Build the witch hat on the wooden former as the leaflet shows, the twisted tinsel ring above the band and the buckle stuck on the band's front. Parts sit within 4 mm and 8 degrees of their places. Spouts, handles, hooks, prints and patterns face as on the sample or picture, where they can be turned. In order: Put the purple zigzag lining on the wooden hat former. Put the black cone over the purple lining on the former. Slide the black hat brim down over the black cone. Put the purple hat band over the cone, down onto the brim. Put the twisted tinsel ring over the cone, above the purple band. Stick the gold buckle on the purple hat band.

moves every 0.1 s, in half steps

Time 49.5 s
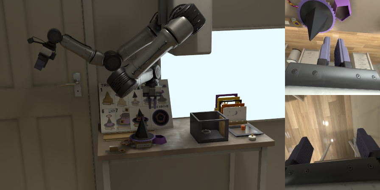C513 R366551666450587493487500599094e458548691 L512606645500598482600501502011e480557578

hold
L500500500500500500497
hold
L500500500500500500497
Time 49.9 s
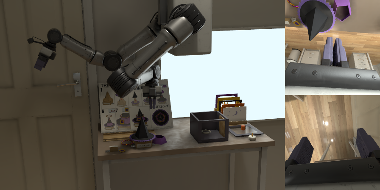C513 R366551666450587493487500599094e458548691 L512606645500598482600501502001e480557578

L503506502500504500540
L510522506500510500540
L519544512499520502540
L527570517499528502540
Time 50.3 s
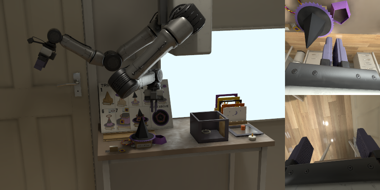C513 R366551666450587493487500599094e458548691 L514612647497598482600501491011e481559581

L532584520499534502540
L532588520499534502540
L531580519499532502540
L524562515499524502540
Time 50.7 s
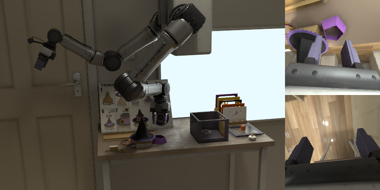C513 R366551666451587494487500599094e458548691 L521630651492598482595502468047e486564589

L514540508500516500534
L505516503
hold
L500500500500500500500
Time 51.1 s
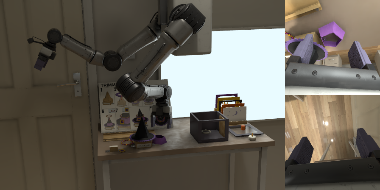C513 R366551666450587493487500599094e458548691 L522633652491598483593502464077e487566591

L500500500
L500508500
L500522500
L499538497
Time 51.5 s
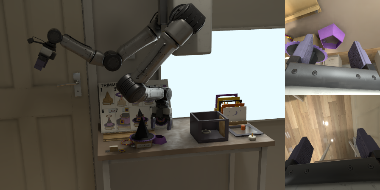C513 R366551666450587493487500599094e458548691 L522637652491598482593502464077e488566592

L498546496
L499544494e522518495
L497534493e524520489
L497524493e519516488
